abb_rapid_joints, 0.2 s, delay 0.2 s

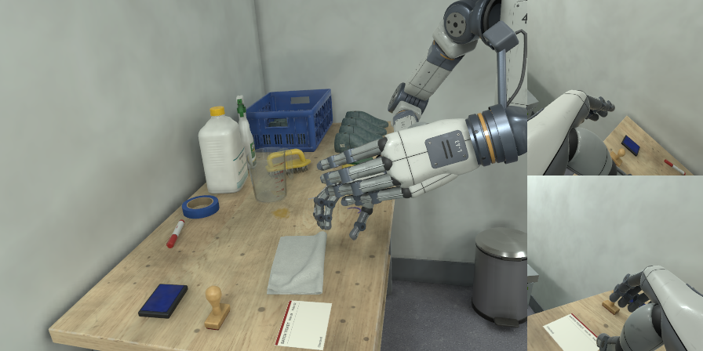R joints -7 46 -39 122 -42 -48 101, 425 -153 155, 58 21 -79, 81 -25 53, 45, tips 15 17 124, 21 77 125, 4 77 125, -13 77 121, -28 79 109. L joints 36 42 -35 112 -123 39 -104, 508 24 364, 11 -92 -37, -99 -11 -2, 96, tips 15 12 123, 21 -106 124, 4 -106 125, -13 -107 122, -28 -104 102. Torso joints 789. Camera 849 467 568, -38 -85 -36, -89 45 -12
T_ROB_R: MoveAbsJ [-7.3,45.8,-38.9,121.8,-42.3,-48.2,101.0], vmax, fine, tool0;
T_ROB_R: g_MoveTo 44.8;
T_ROB_R: Set_thumb [15.0,17.1,124.2];
T_ROB_R: Set_index [20.8,76.7,125.5];
T_ROB_R: Set_middle [3.8,77.2,125.3];
T_ROB_R: Set_ring [-12.8,77.0,121.2];
T_ROB_R: Set_little [-27.9,79.4,109.4];
T_ROB_L: MoveAbsJ [35.6,41.6,-34.7,112.1,-123.0,39.1,-104.3], vmax, fine, tool0;
T_ROB_L: g_MoveTo 96.0;
T_ROB_L: Set_thumb [15.0,12.0,123.1];
T_ROB_L: Set_index [21.1,-105.6,124.2];
T_ROB_L: Set_middle [4.0,-106.2,125.3];
T_ROB_L: Set_ring [-12.6,-106.9,121.5];
T_ROB_L: Set_little [-28.2,-104.4,102.2];
Set_torso [788.7];

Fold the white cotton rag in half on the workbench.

Stop;
